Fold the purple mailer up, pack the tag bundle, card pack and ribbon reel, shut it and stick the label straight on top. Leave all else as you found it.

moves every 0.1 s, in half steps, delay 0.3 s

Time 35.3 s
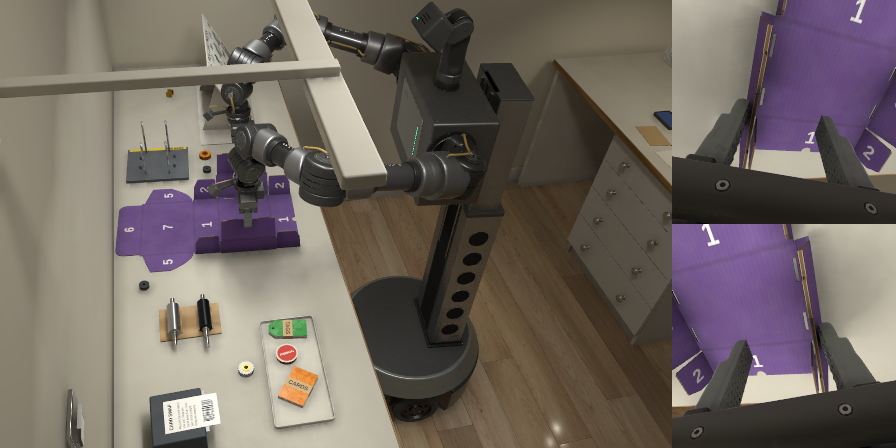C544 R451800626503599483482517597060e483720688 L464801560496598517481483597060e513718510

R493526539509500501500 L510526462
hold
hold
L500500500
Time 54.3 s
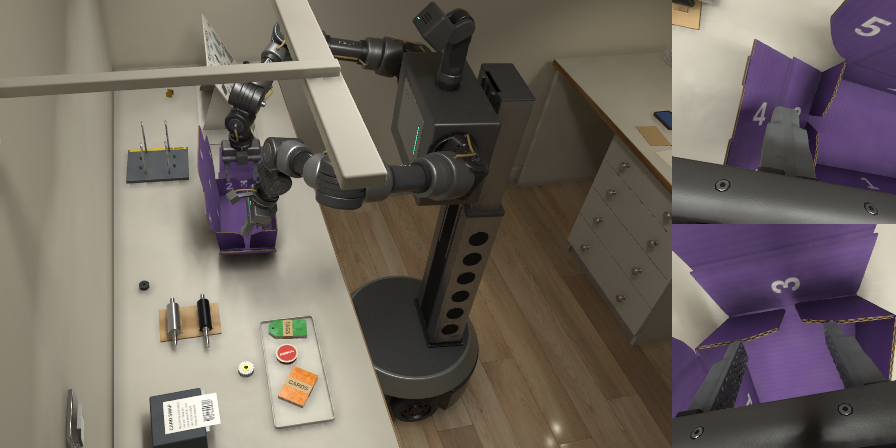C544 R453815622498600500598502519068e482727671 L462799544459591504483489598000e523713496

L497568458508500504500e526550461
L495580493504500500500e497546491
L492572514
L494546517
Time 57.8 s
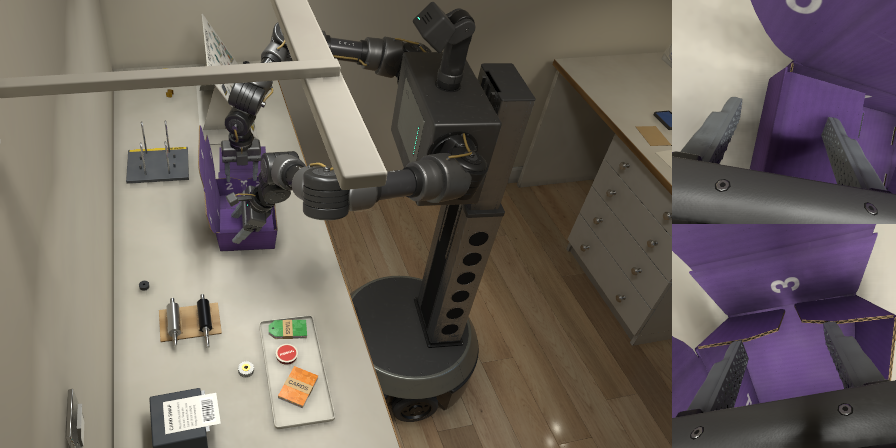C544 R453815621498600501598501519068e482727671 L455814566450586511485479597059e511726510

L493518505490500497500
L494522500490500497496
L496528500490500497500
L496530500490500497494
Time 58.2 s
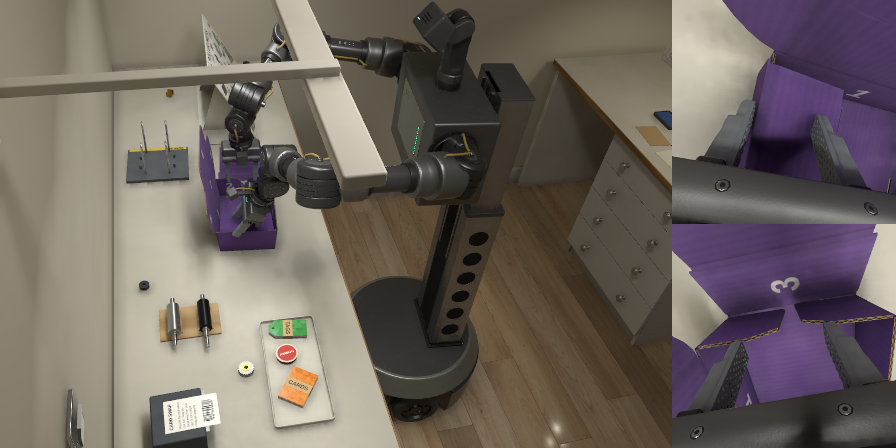C544 R453815621498600500598501519068e482727671 L454816570451587505485486598051e508726518

L495532498490500497500
R500536500 L496532500492502496493
L495532498492502496500
L496532500493500498490
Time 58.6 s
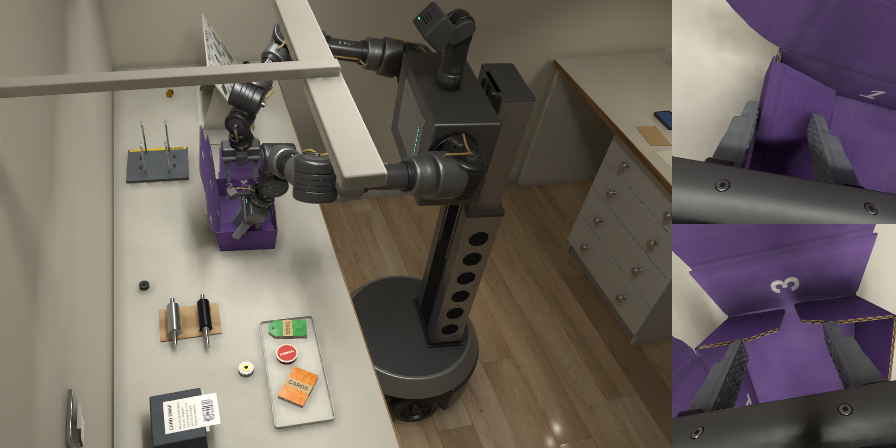C544 R453815621498600501598501519067e482727671 L454819569452588498484494599042e506727522

L497532497495500498490
L496534501499500498490e496512508
L496538501e497520503
L495534508502500499507e497522503
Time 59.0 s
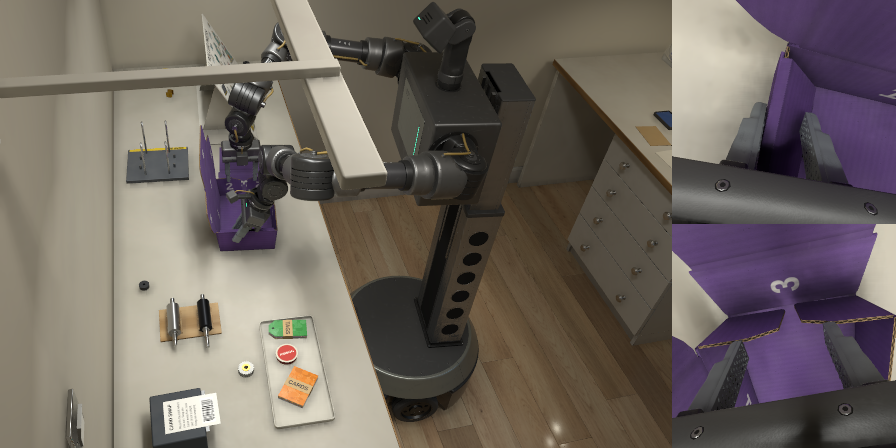C544 R453815621499600501598501519067e482727671 L454823568453588492484500599029e504729525

L495526508e499514503
hold
hold
L494506500499500498497
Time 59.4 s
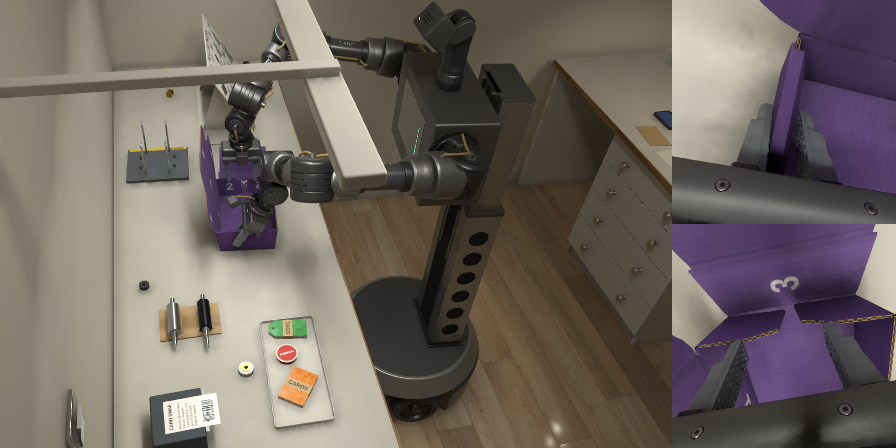C544 R453815621499600501598501519067e482727671 L455827567453588492485500599021e504732525

hold
hold
R494504500500500500500 L494504502
hold
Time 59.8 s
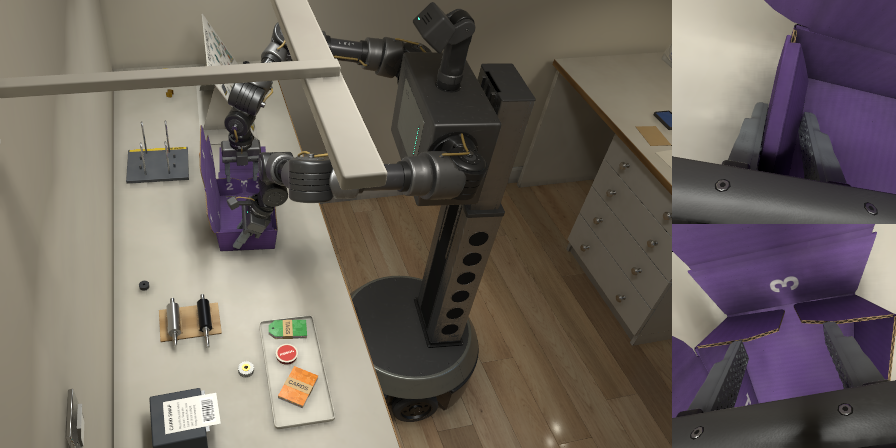C544 R453815621499600501598501519068e482727671 L455829568454588493485500599029e504732526

hold
hold
hold
hold
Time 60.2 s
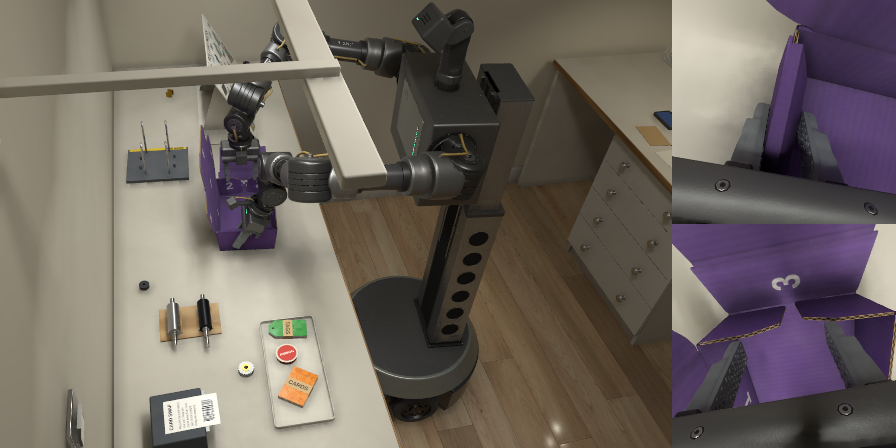C544 R452816621499600501598501519070e482727671 L454829568454589493485500599027e504732526

L503504490501500502490
L507508485501500502490
L507508485499498503490
L503506486499500503491
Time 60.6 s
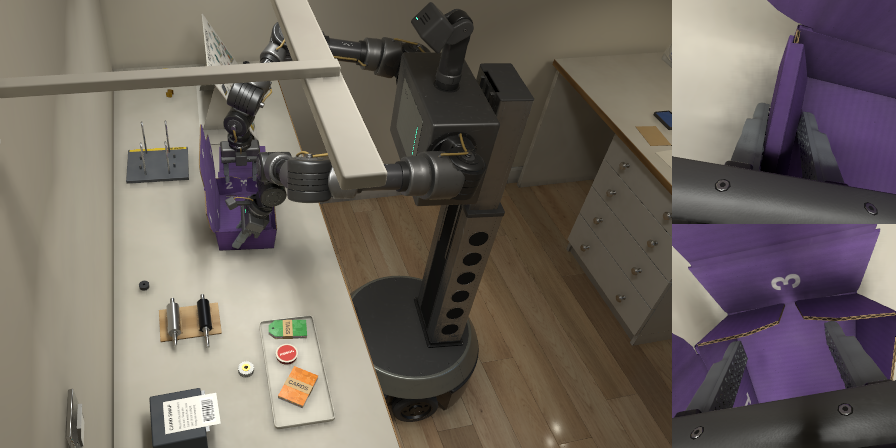C544 R452816621499600501598501519070e482727671 L454829568454589493485500599027e504732525

R500502500 L499502492499500503491
L497498492497500503493
L497498497497500503494
L497498499497498503495
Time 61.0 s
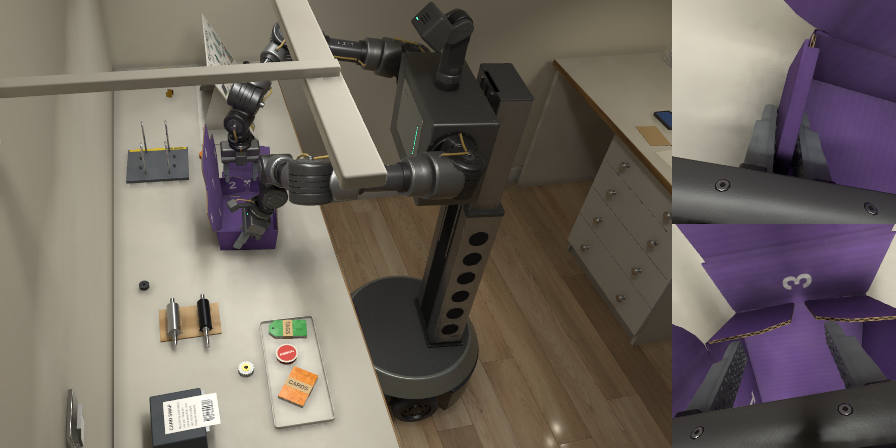C544 R452816621499600501598501519070e482727671 L455829566454589494485499599013e505732523

L497500499499498503495
hold
hold
L499500498
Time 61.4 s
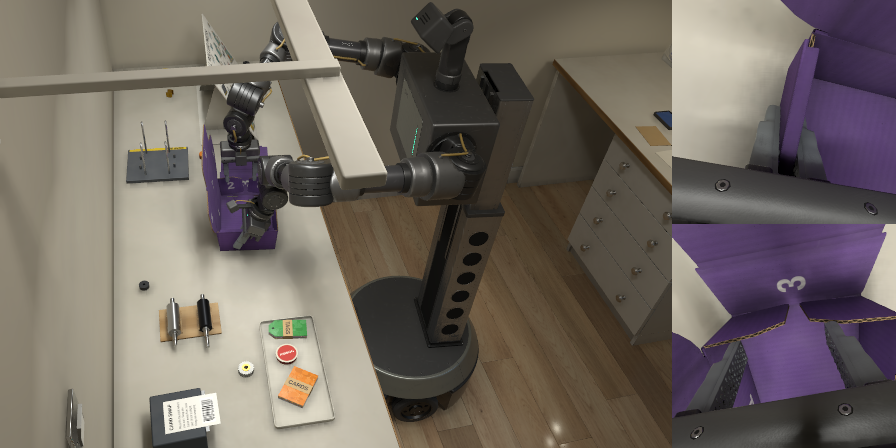C544 R452815621499600501598501519070e482727671 L455829565454588493485500599009e505731523

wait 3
L500512500498498501509
L498524501
L500530500
L500536500
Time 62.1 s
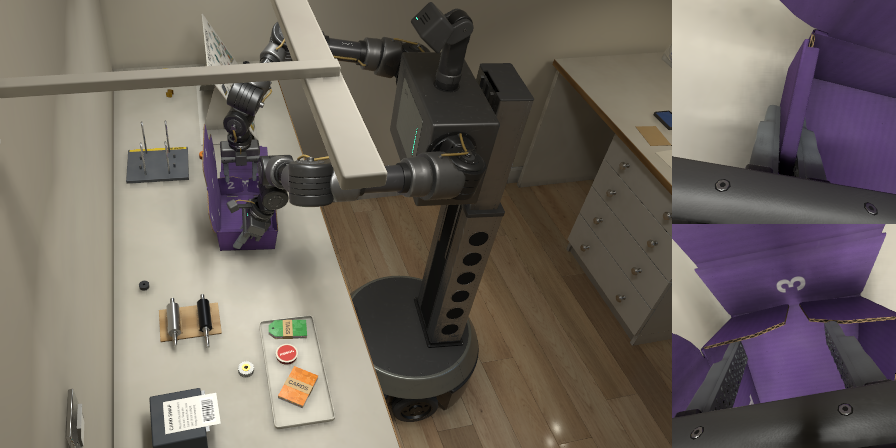C544 R452816621499600501598501519069e482727671 L455829565454588494486500599009e505732522

L499540498
L497542499
hold
L496538500
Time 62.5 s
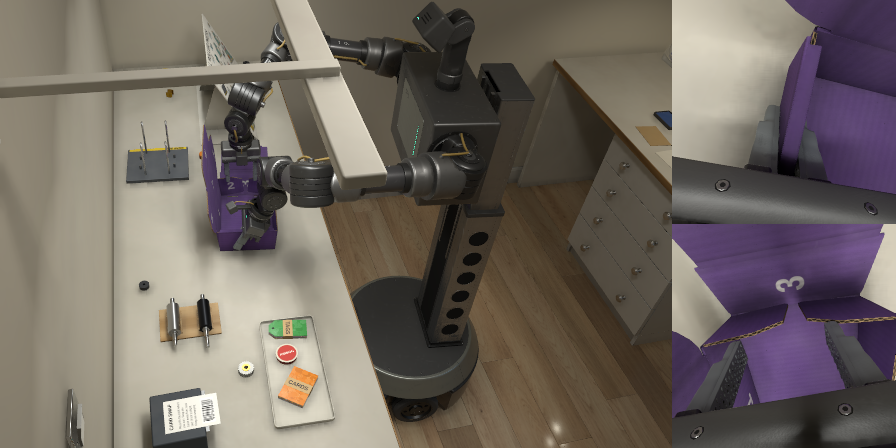C544 R453815621499600501598501519069e482727671 L455830565456589494486500599010e505733523

hold
L496536500
hold
hold
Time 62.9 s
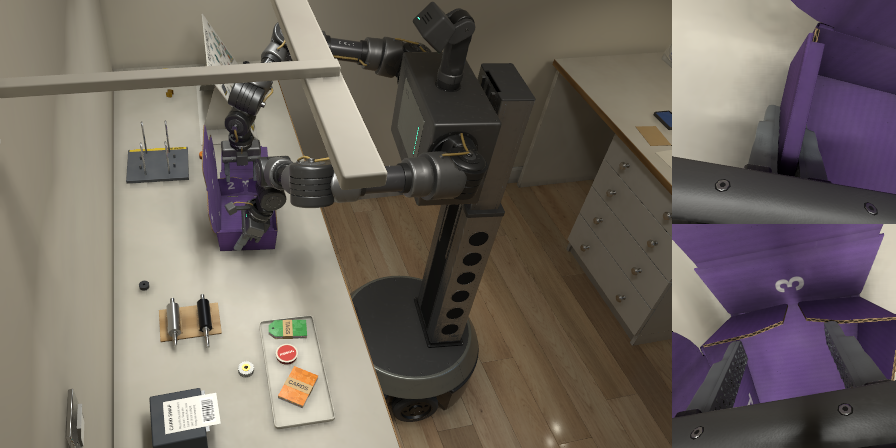C544 R453815621499600501598501519069e482727671 L456831565457590494485500599010e505733523

R495484498e504478499 L495524498
R496462500e508456499 L495516498
R496432500500498500500e513436501 L496514500
R496416506501490502460e520420503
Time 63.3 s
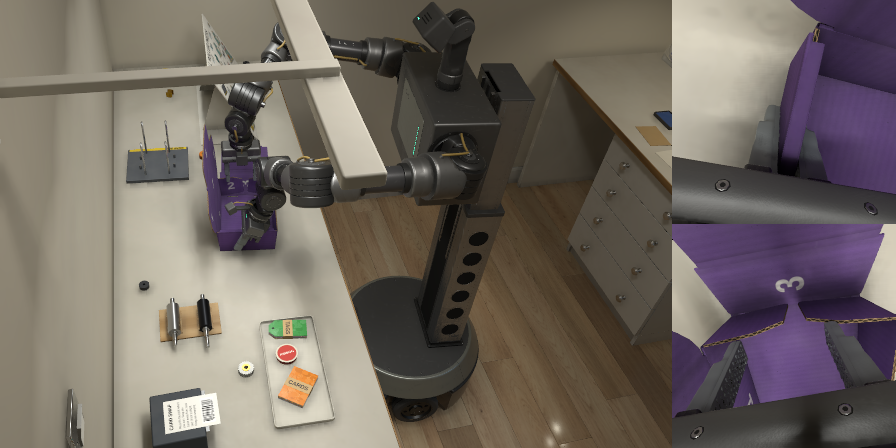C544 R453815622499600501598501519070e482726671 L456831565457590494485500599010e505733523

R491428521503472509460e520424514 L496514500
R488458536506452517460
R484484544508442521460
R482492545508440521464
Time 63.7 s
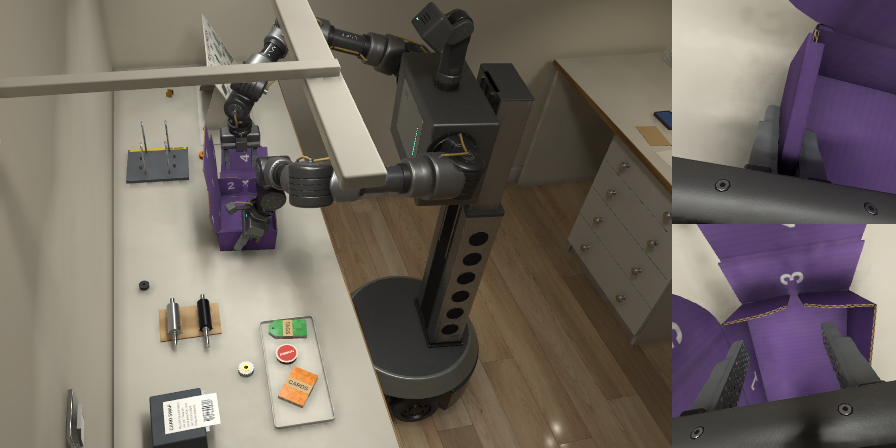C544 R452800623496600501596504527050e486711672 L456830565457590494485500599010e505733523

R484496542508440521500
R485498540508440521500
R483498540508440523500e513478553
R483496540508440521500
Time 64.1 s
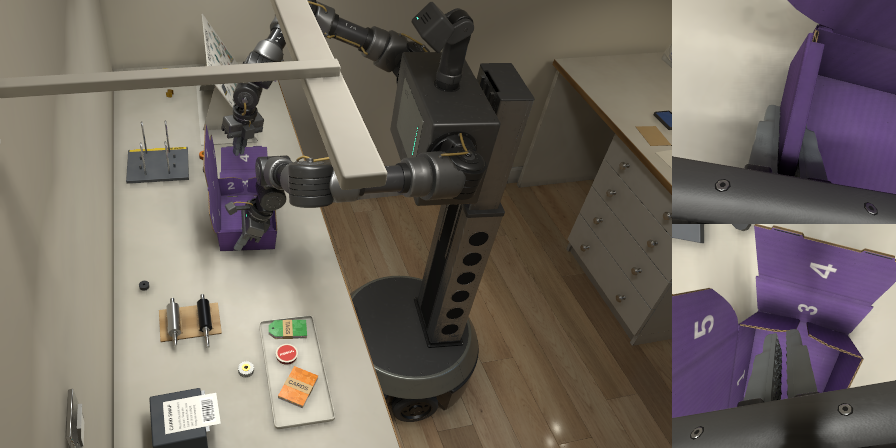C544 R449797632481598502575514564000e488705682 L456830565457590494485500599010e505733523

R485496540508442521500e510498569
R487496541508442521500e507514583
R486498542508440521500
R485502546506440521500
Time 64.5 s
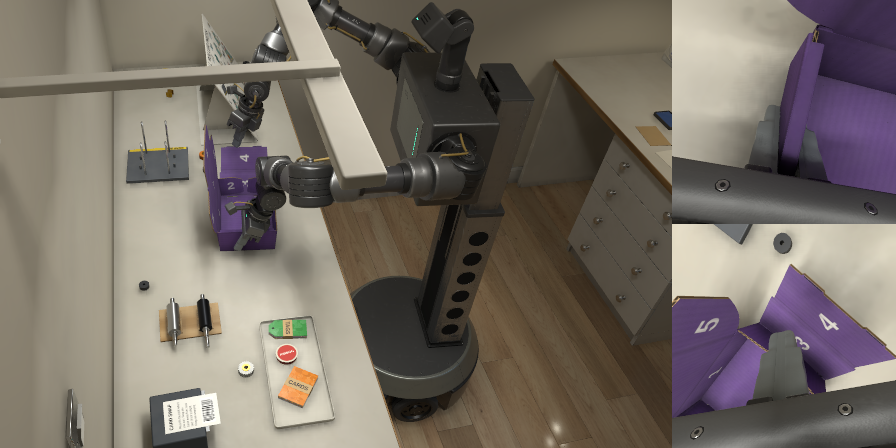C544 R447796640466594496539518590000e490702694 L456830565457590493485500599010e505733523

R485516557503448518500e521546614
R485532569497458516500
R487556562495476508500
R492570541492490503500
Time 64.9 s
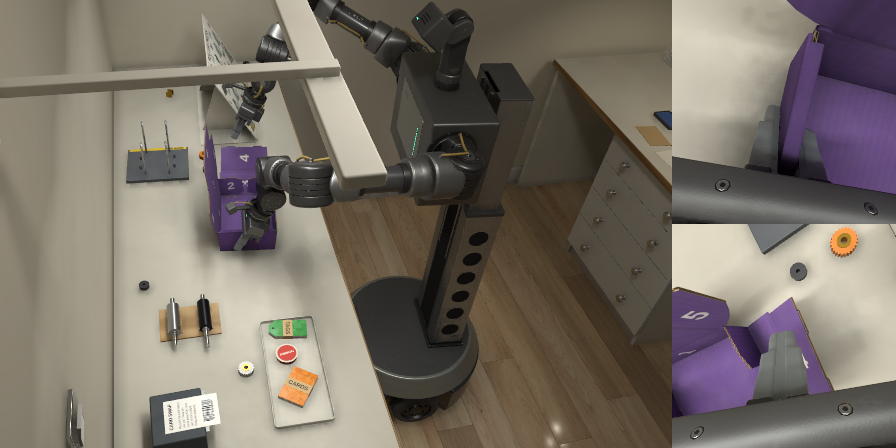C544 R444796650457589484498517598000e493708713 L456830565457590494485500599010e505733523

R496578508
R499572485497500499500
R500546483
R499518492
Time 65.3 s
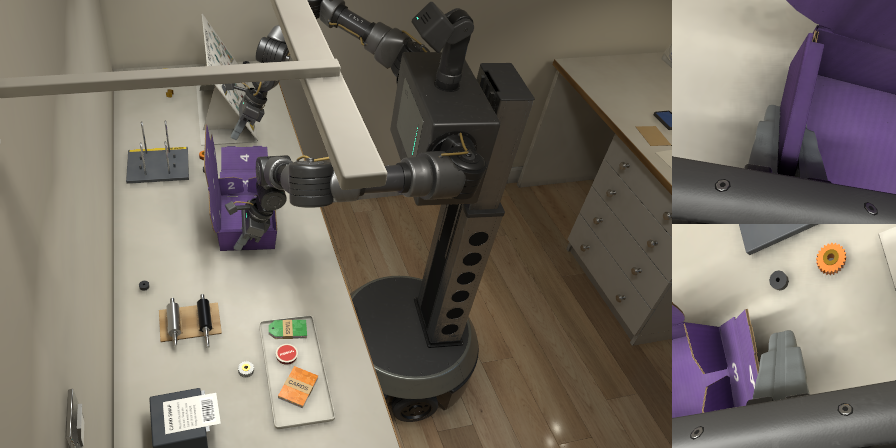C544 R443809659456586475486521597000e495721727 L456830565457590493485500599010e505733523

hold
hold
hold
hold
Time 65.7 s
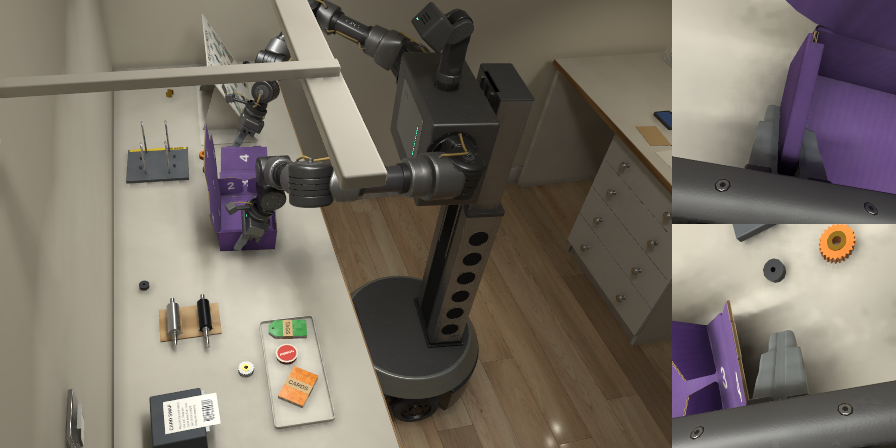C544 R443815657456586475487521597000e494725725 L456830565457590493485500599010e505733523

hold
hold
R496502500
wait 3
R503488473500500500514 L497506499
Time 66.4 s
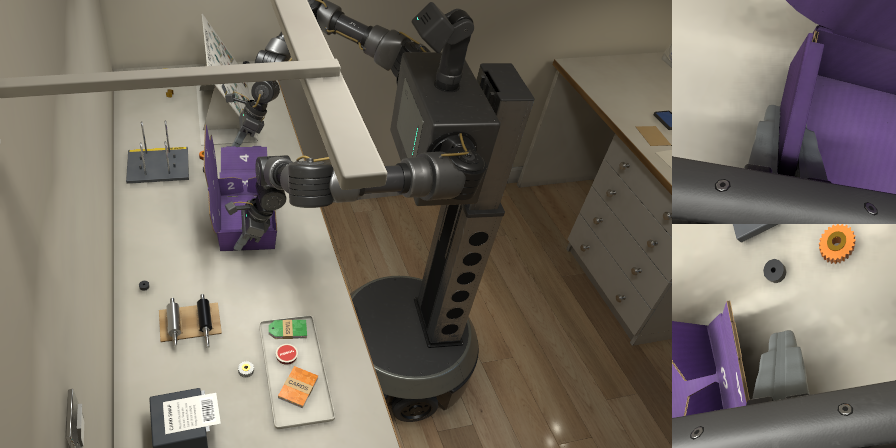C544 R443815657456586475487521597000e493725725 L456830565457590493485500599010e505733523

R507472449500500500532 L497498499
R506460442e484466451
R505460451500500500540e491460459 L497502497
R506466459502500499533e491468459
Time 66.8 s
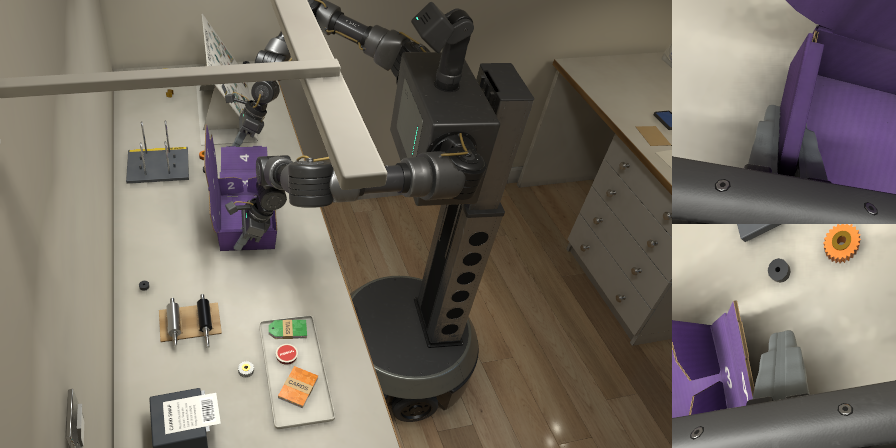C544 R443812652456586475486522597004e492723721 L456830565456589493485500599010e505733523

R506474459502500499537
R507482455
R505492451500500500518
R507498449 L498504501
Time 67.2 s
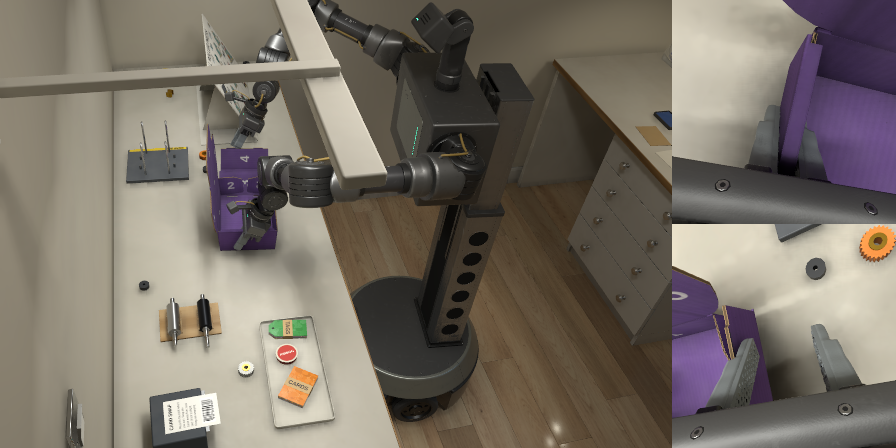C544 R444805643456586475487521597062e490716713 L456830565455589493485500599010e505733523

R506506447
R507516449
R506526453
R505534462
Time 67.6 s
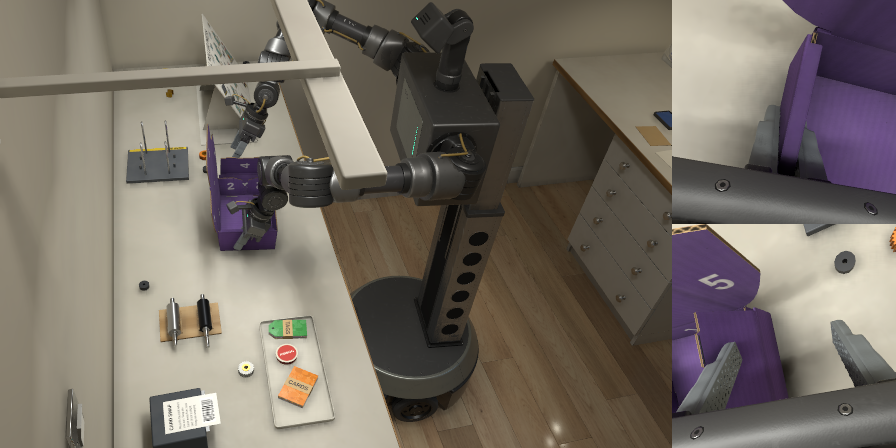C544 R446804633456586475487521597080e487716704 L456830565455589493485500599010e505732523

R503540469500500500492e487524466
R504542475e489524470
R503540480502500499479e491520469
R505526473504498499500
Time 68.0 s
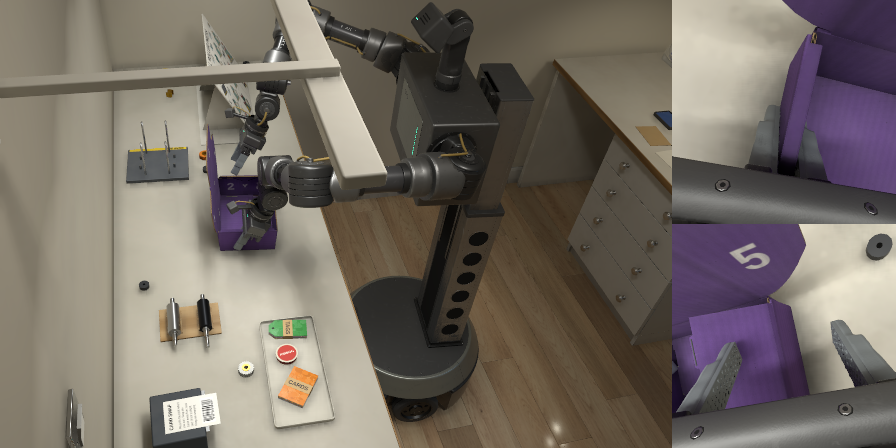C544 R447810625456586475487521597080e484720696 L456830565455589493485500599010e505732523

R505514468508498499493
R504508475511500500500
R501510487511500502496
R500514496511500502500
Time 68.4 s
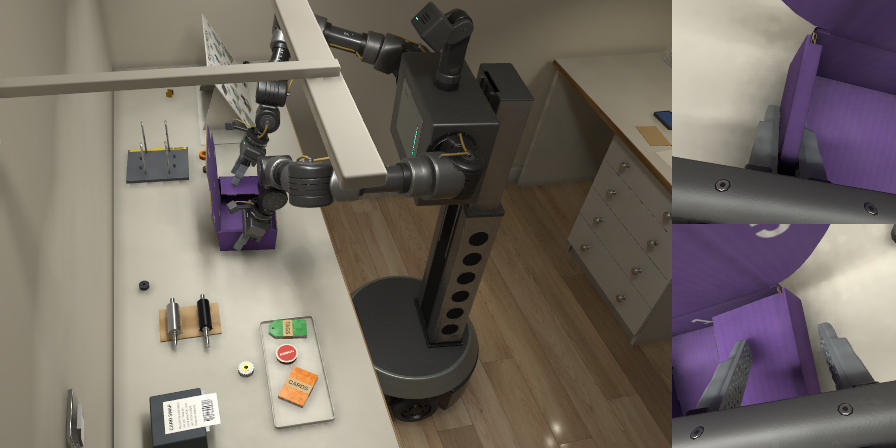C544 R448815619456587477486519597055e483722688 L456830565455589493485500599010e505732523

R500518500509500501496
R499520503509500501500
R499524503511500500494
R500524504511500502500
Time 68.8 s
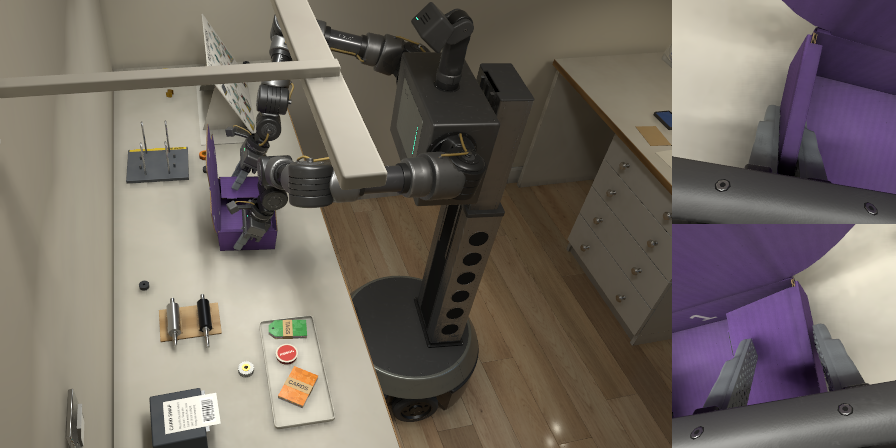C544 R448817617455588483487512598047e483723681 L456830565455589493485500599010e505732523

R501526504509500501494
R500526506509500501500
R500528504508500499490
R498528507506500500490
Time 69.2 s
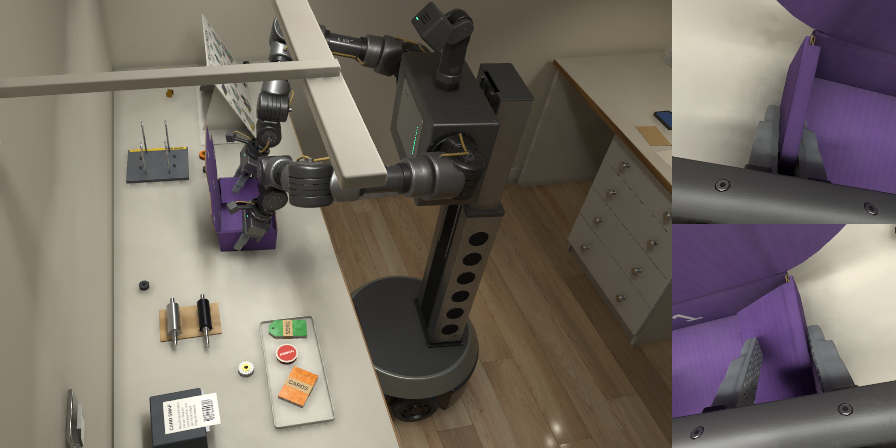C544 R448821619453588490487505599036e482724676 L456830565455589493485500599010e505732523

R498526501
R498528501
R499526503499500498490
R499520509499500498490
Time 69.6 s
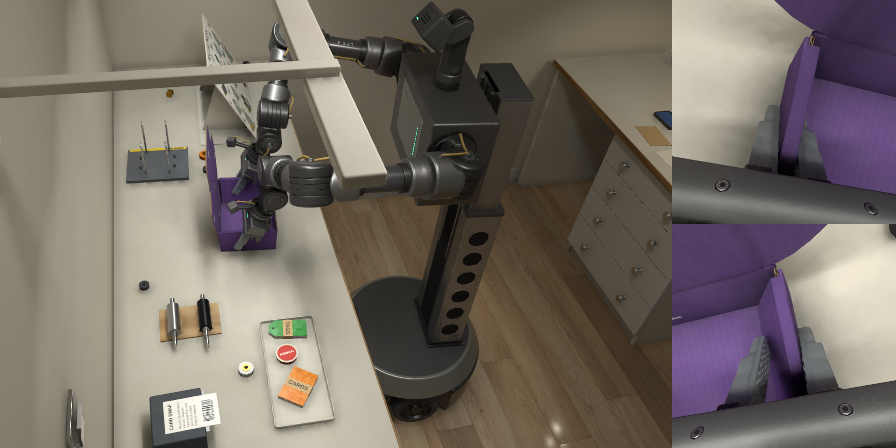C544 R448826620453588494487500599027e482727673 L456830565455589493485500599010e505732523

R499522513502500499490
R497522516504500499490
R497520516504500499490
R497518516
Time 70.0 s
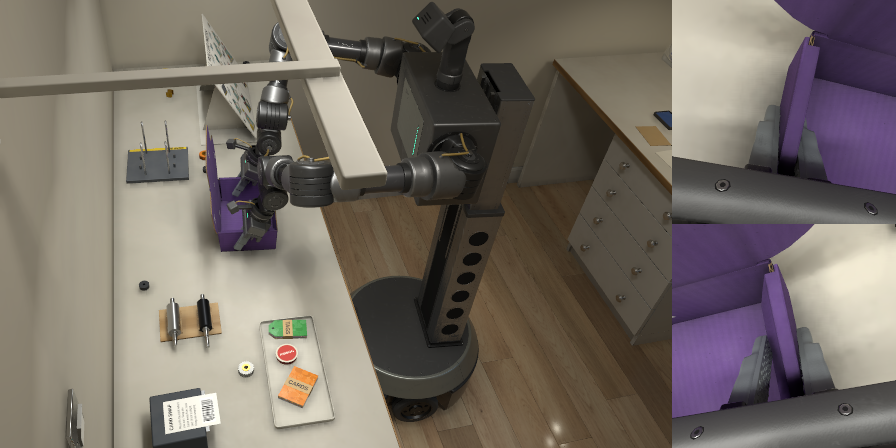C544 R448827620453588492486502599023e482729675 L456830565455589493485500599010e505733523

R497514516508500499490
R497512516508500499490 L496504501
R497512514508500497490
R498514511508500497491
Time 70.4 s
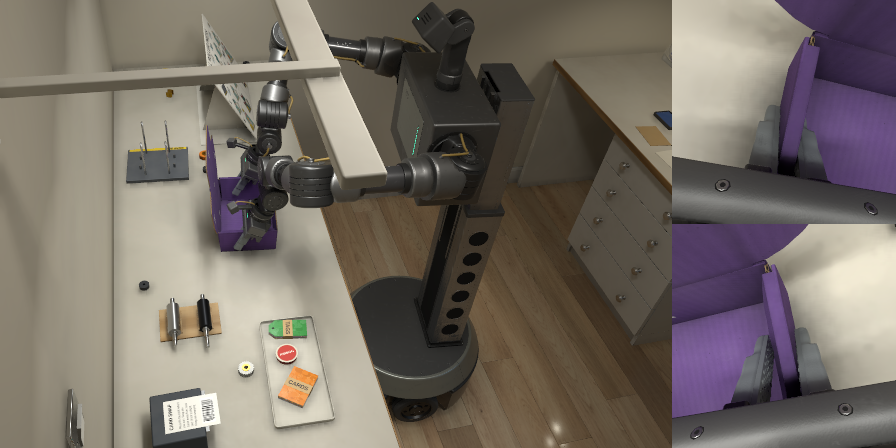C544 R447827621453588490486504599020e481729677 L456830565455589493485500599010e505733523

R498514511508500499492
R497514510506500500492
R498514505504500499494 L497504499
R499512503502500499495
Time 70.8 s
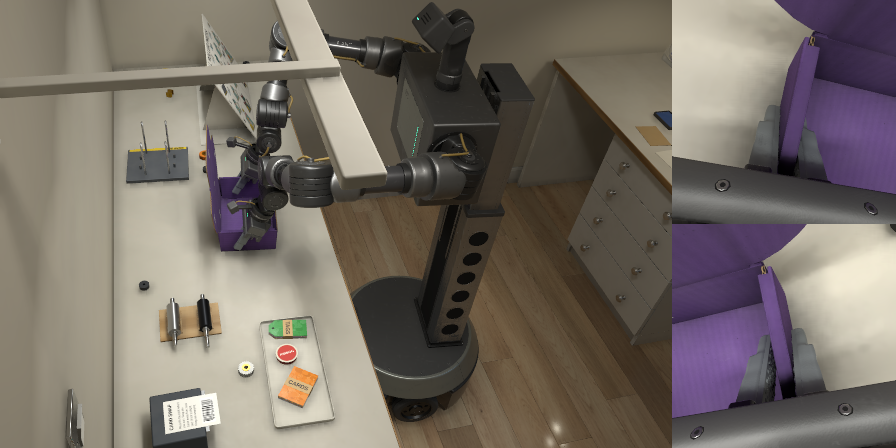C544 R447827622453588491486502599012e482728677 L456829565454589493485500599010e505733523

hold
hold
R499526503499500498509 L498512501
R498536501e497522492 L496518501
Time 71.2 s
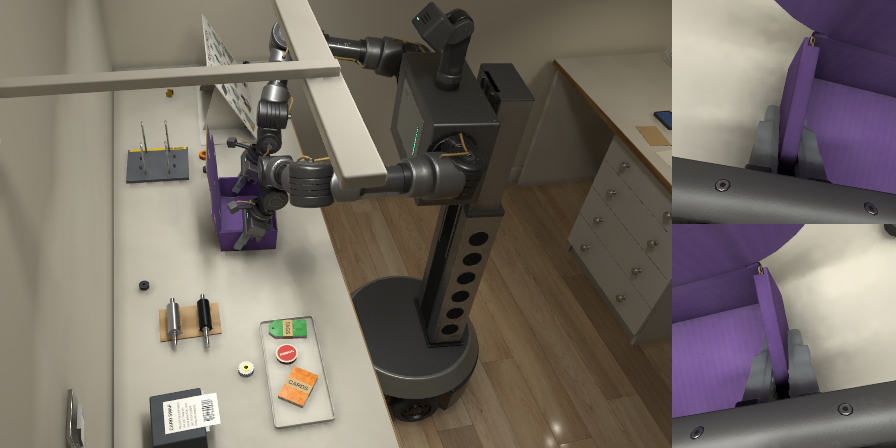C544 R447827622453588493486500599008e482728676 L456829565454589493485500599010e505733523

R498544501 L496524501
R496544501 L496530501499502503500
R494536500 L496536501
R492538501 L496540501
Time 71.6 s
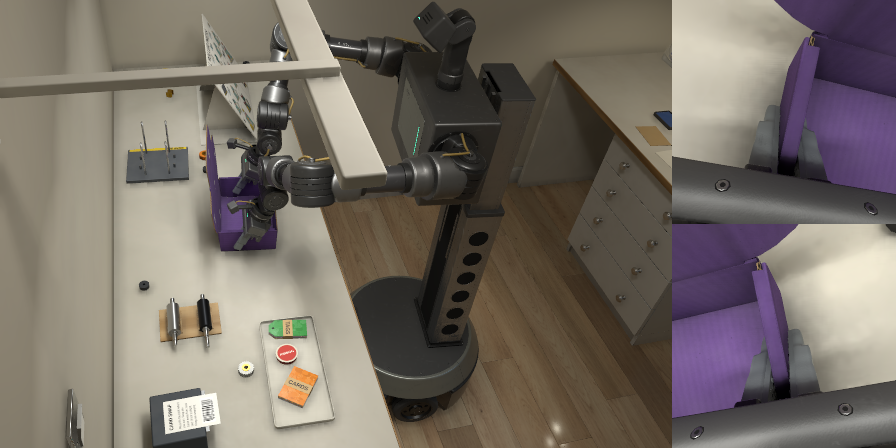C544 R448829622454589493486500599010e481730675 L456830565454589493485500599010e505733523

R491538499
L494538500
hold
hold
